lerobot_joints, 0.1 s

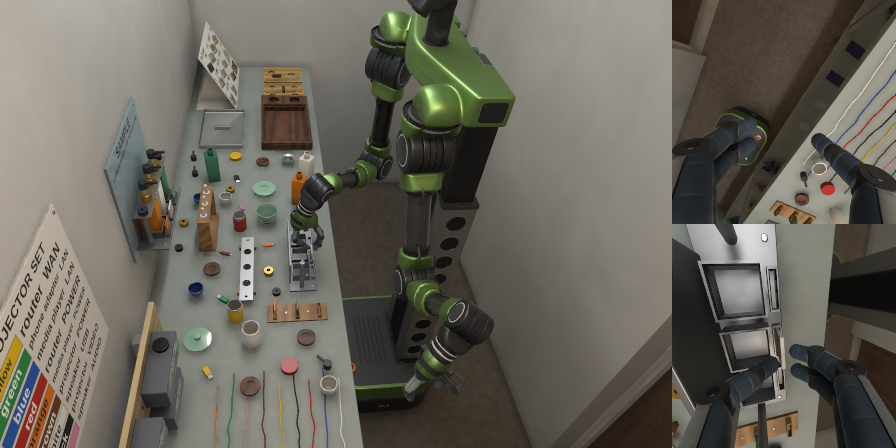R joints -46 -6 117 -16 -87 -135, 333 42 75, -21 10 -97, -98 -3 21, 11, tips 0 -14 144, 12 14 147, -12 14 146. L joints 94 14 118 40 -110 133, 120 659 219, 0 0 -100, 91 42 0, 59, tips 0 39 145, 12 -38 147, -12 -38 147. Torso joints 705. Base. Camera 465 1187 1288, -13 -71 -69, -99 12 7
{"right_j1.pos": -45.9, "right_j2.pos": -6.1, "right_j3.pos": 117.1, "right_j4.pos": -15.6, "right_j5.pos": -87.0, "right_j6.pos": -135.5, "right_grip.pos": 9, "right_thumb_x.pos": 0.0, "right_thumb_y.pos": -14.0, "right_thumb_z.pos": 143.6, "right_index_x.pos": 11.5, "right_index_y.pos": 14.4, "right_index_z.pos": 146.6, "right_middle_x.pos": -11.5, "right_middle_y.pos": 14.0, "right_middle_z.pos": 146.0, "left_j1.pos": 93.6, "left_j2.pos": 14.1, "left_j3.pos": 117.9, "left_j4.pos": 39.6, "left_j5.pos": -109.8, "left_j6.pos": 132.7, "left_grip.pos": 47, "left_thumb_x.pos": 0.0, "left_thumb_y.pos": 38.7, "left_thumb_z.pos": 145.4, "left_index_x.pos": 11.5, "left_index_y.pos": -37.7, "left_index_z.pos": 146.8, "left_middle_x.pos": -11.5, "left_middle_y.pos": -37.7, "left_middle_z.pos": 146.8, "t1.pos": 704.6, "forward.pos": 0.0, "left.pos": 0.0, "turn_left.pos": 0.0}

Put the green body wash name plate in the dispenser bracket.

{"right_j1.pos": -48.6, "right_j2.pos": 0.2, "right_j3.pos": 118.7, "right_j4.pos": -18.4, "right_j5.pos": -95.6, "right_j6.pos": -135.8, "right_grip.pos": 10, "right_thumb_x.pos": 0.0, "right_thumb_y.pos": -14.6, "right_thumb_z.pos": 144.2, "right_index_x.pos": 11.5, "right_index_y.pos": 16.0, "right_index_z.pos": 146.5, "right_middle_x.pos": -11.5, "right_middle_y.pos": 14.0, "right_middle_z.pos": 145.9, "left_j1.pos": 93.6, "left_j2.pos": 14.1, "left_j3.pos": 117.8, "left_j4.pos": 39.6, "left_j5.pos": -109.8, "left_j6.pos": 132.7, "left_grip.pos": 47, "left_thumb_x.pos": 0.0, "left_thumb_y.pos": 39.0, "left_thumb_z.pos": 145.4, "left_index_x.pos": 11.5, "left_index_y.pos": -38.0, "left_index_z.pos": 146.8, "left_middle_x.pos": -11.5, "left_middle_y.pos": -38.0, "left_middle_z.pos": 146.8, "t1.pos": 704.6, "forward.pos": -0.1, "left.pos": 0.0, "turn_left.pos": 0.0}
